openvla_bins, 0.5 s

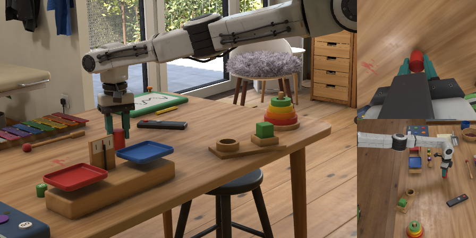R -172 45 1692, 3 96 27, 93 -13 33, 37. Camera 549, -4 -96 -27

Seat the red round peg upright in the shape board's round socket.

154 97 115 128 128 128 72
